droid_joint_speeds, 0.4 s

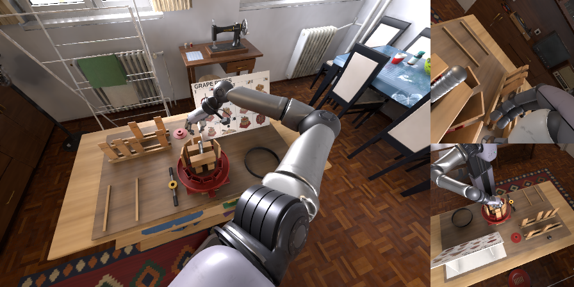R joints 143 90 36 106 -64 -57 -47, 446 -298 216, 7 2 -100, 59 81 6, 18, tips 12 24 104, 20 55 105, 6 55 105, -8 33 55. Torso joints 819. Base. Head -46 53. Camera 101 -56 684, 42 -43 -80, -72 -70 0

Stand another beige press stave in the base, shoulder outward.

[-0.30, -1.42, -0.25, -0.30, -0.44, 0.85, 2.32, 0.77, 0.000, 0.000, 0.000, 0.000, 0.000, 0.000, 0.000, 0.000, 0.000, 0.000, 0.000, 0.000, 0.000, 0.000, 0.000, 0.000, 0.00, 0.00]
